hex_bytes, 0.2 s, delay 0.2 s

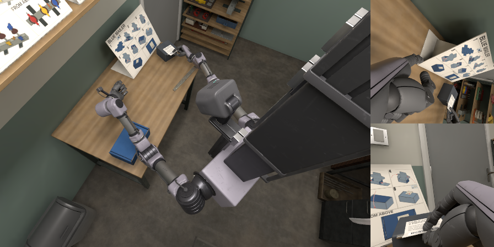R 25 1039 1061, -84 51 18, -13 -50 85, 0, tips 16 40 124, 21 52 125, 5 44 70, -11 40 62, -27 37 56. L -239 871 653, 62 -13 77, 44 -76 -48, 0, tips 31 -83 87, 30 -143 97, 5 -40 64, -11 -38 59, -27 -36 54. Base. Camera 1940, 9 90 42, 99 -10 0

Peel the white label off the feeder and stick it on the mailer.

8448327BC800800800FF18008008008008008008008007E87FF80D7E87FF80D7E9800800800800800800FFF800800800800800800800800800800800800800800800800800800
